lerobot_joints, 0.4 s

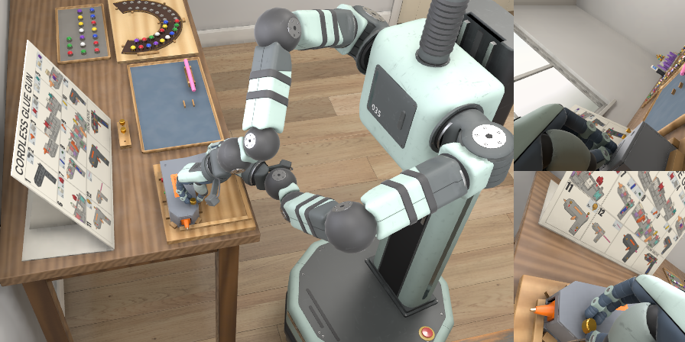R joints 118 -11 43 81 72 -12 47, 544 -86 66, 0 1 -100, 59 -81 -1, 8, tips 4 31 102, 20 50 105, 6 52 105, -9 34 53. L joints 84 7 52 99 -38 28 -101, 445 -196 60, 35 -65 -68, -31 60 -73, 0, tips 12 -41 102, 19 -43 106, 3 -43 106, -11 -40 102. Torso joints 667. Base. Camera 834 740 1096, -32 -60 -73, -90 43 4
{"right_j1.pos": 118.3, "right_j2.pos": -10.6, "right_j3.pos": 43.1, "right_j4.pos": 81.4, "right_j5.pos": 72.1, "right_j6.pos": -11.6, "right_j7.pos": 47.2, "right_grip.pos": 10, "right_thumb_x.pos": 4.4, "right_thumb_y.pos": 30.6, "right_thumb_z.pos": 102.1, "right_index_x.pos": 19.8, "right_index_y.pos": 49.6, "right_index_z.pos": 104.5, "right_middle_x.pos": 6.2, "right_middle_y.pos": 52.5, "right_middle_z.pos": 104.6, "right_ring_x.pos": -8.8, "right_ring_y.pos": 34.5, "right_ring_z.pos": 53.0, "left_j1.pos": 83.6, "left_j2.pos": 7.5, "left_j3.pos": 51.7, "left_j4.pos": 99.1, "left_j5.pos": -37.9, "left_j6.pos": 28.1, "left_j7.pos": -101.1, "left_grip.pos": 0, "left_thumb_x.pos": 11.8, "left_thumb_y.pos": -41.4, "left_thumb_z.pos": 101.7, "left_index_x.pos": 19.0, "left_index_y.pos": -42.9, "left_index_z.pos": 105.6, "left_middle_x.pos": 3.4, "left_middle_y.pos": -43.5, "left_middle_z.pos": 106.1, "left_ring_x.pos": -11.0, "left_ring_y.pos": -39.7, "left_ring_z.pos": 102.5, "t1.pos": 667.0, "forward.pos": 0.0, "left.pos": 0.0, "turn_left.pos": 0.0}

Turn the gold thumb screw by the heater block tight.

{"right_j1.pos": 118.3, "right_j2.pos": -10.8, "right_j3.pos": 42.9, "right_j4.pos": 81.1, "right_j5.pos": 71.9, "right_j6.pos": -11.7, "right_j7.pos": 46.7, "right_grip.pos": 28, "right_thumb_x.pos": 13.1, "right_thumb_y.pos": 22.2, "right_thumb_z.pos": 104.4, "right_index_x.pos": 20.2, "right_index_y.pos": 56.8, "right_index_z.pos": 104.8, "right_middle_x.pos": 5.2, "right_middle_y.pos": 56.5, "right_middle_z.pos": 105.6, "right_ring_x.pos": -8.8, "right_ring_y.pos": 33.7, "right_ring_z.pos": 55.7, "left_j1.pos": 83.0, "left_j2.pos": 7.2, "left_j3.pos": 51.4, "left_j4.pos": 98.1, "left_j5.pos": -37.0, "left_j6.pos": 27.7, "left_j7.pos": -100.4, "left_grip.pos": 0, "left_thumb_x.pos": 13.2, "left_thumb_y.pos": -40.8, "left_thumb_z.pos": 102.2, "left_index_x.pos": 18.0, "left_index_y.pos": -36.5, "left_index_z.pos": 103.5, "left_middle_x.pos": 3.1, "left_middle_y.pos": -38.4, "left_middle_z.pos": 104.0, "left_ring_x.pos": -10.3, "left_ring_y.pos": -38.1, "left_ring_z.pos": 102.4, "t1.pos": 666.5, "forward.pos": 0.0, "left.pos": -0.2, "turn_left.pos": 0.0}
